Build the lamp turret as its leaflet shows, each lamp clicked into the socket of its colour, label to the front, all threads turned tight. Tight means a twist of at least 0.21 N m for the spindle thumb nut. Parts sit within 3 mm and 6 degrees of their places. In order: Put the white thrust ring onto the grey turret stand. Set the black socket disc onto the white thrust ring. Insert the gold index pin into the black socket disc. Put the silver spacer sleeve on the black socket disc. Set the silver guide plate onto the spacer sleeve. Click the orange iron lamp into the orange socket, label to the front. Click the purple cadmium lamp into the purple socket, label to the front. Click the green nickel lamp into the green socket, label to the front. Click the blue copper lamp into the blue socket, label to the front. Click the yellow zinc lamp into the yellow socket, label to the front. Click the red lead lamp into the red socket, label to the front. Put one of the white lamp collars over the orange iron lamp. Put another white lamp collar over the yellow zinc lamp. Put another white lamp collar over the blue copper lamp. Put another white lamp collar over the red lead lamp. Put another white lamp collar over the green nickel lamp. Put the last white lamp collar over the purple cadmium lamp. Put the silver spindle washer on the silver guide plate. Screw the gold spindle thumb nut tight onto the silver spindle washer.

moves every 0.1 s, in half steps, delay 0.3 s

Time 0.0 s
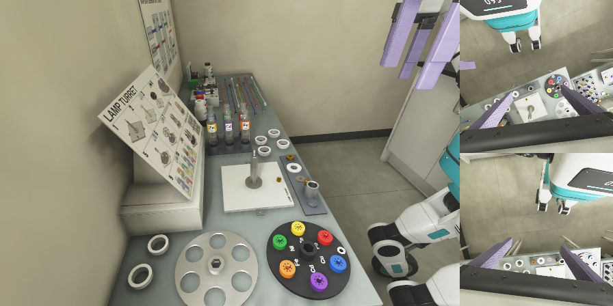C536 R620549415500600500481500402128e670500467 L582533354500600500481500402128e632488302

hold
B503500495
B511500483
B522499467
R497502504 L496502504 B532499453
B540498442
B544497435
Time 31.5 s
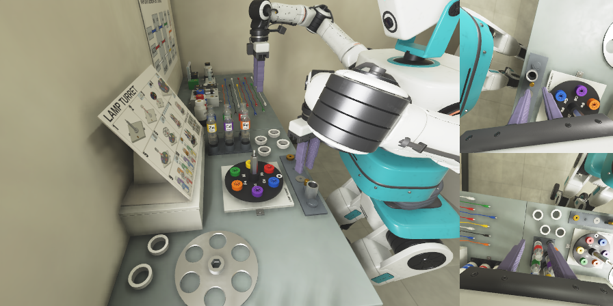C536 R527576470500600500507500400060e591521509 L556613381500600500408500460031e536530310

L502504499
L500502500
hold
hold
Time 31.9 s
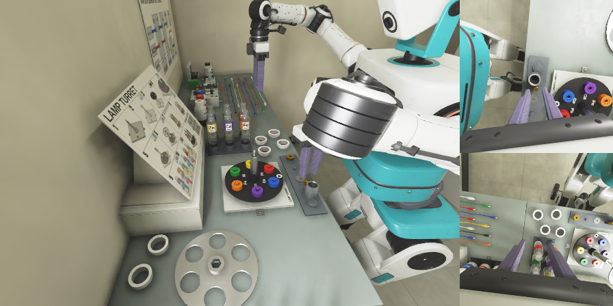C536 R527576470500600500507500400060e591521509 L558616380500600500405500468031e535531311

L500514500
L500528500e496508504
L501536502e493512508
L501536502e493516508
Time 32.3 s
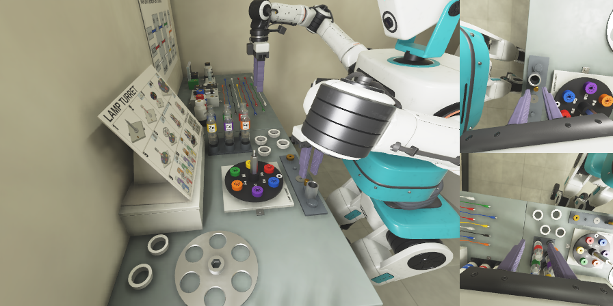C536 R527576470500600500507500400060e591521509 L558617380500600500405500468031e535532311

L500528500e495514507
L500518500502500499469
L500510500
hold
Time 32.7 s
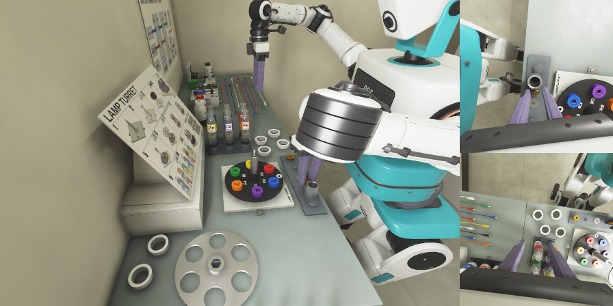C536 R527576470500600500507500400060e591521509 L558624381500600500405500468031e534535313

hold
hold
hold
L500496500
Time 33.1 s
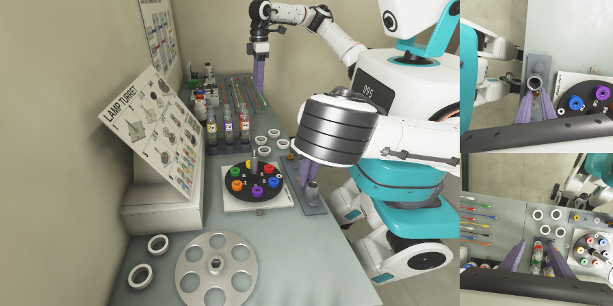C536 R527576470500600500507500400060e591521509 L558626381500600500405501468014e533536313

L500478500
L496458502500498500500
L480446510500484500500
L460444522498466501500
L441464534500454500500
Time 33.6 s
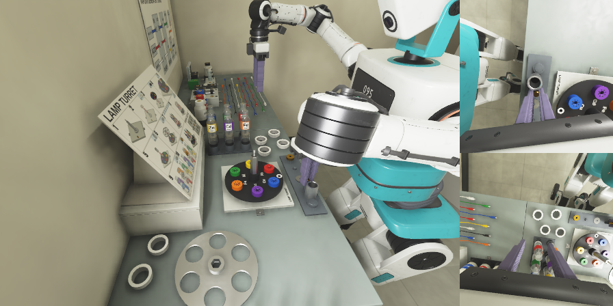C536 R527576470500600500507500400060e591521509 L558622381500600500405500467013e534533312

L428490540500450500500e498494523
L434510538500456500500e496502531
L448516530501466502500
L471516517501478502500
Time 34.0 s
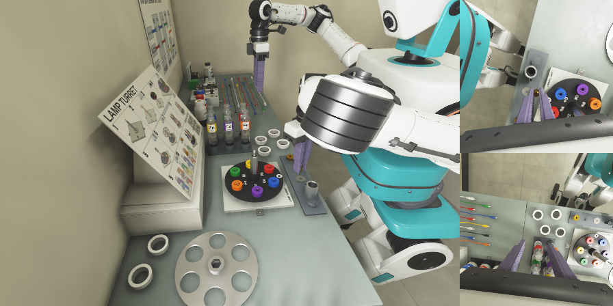C536 R527576470500600500507500400060e591521509 L548613386501600500418500443013e535530315

L487512506501488502500
L495508503501494502500
hold
hold
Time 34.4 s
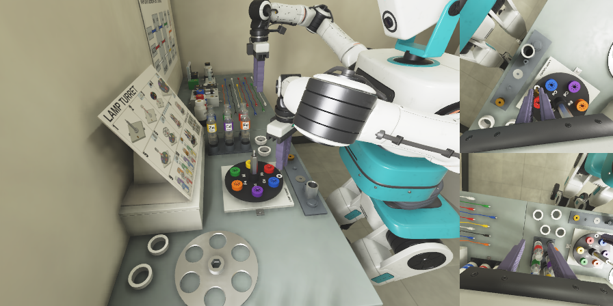C536 R527576470500600500507500400060e591521509 L538616392500600500433500426013e534532319

hold
L500510500
L498520501
L500520500
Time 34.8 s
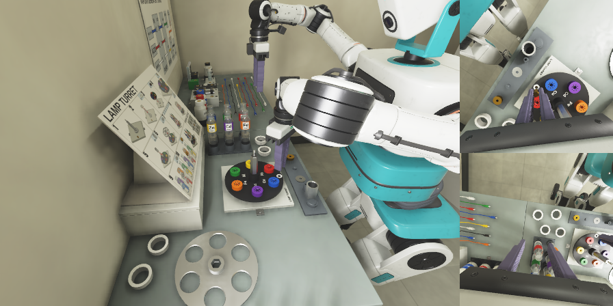C536 R527576470500600500507500400060e591521509 L538617392500600500434500425013e534532319

L500516500
L500514500
L500512500
L500512500
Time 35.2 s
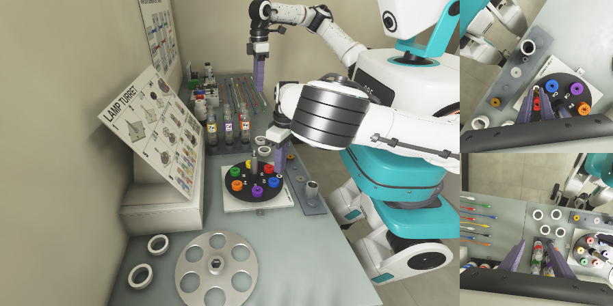C536 R527576470500600500507500400060e591521509 L538621392500600500434500425013e533534319

L500512500
L500514500
L500514500
hold
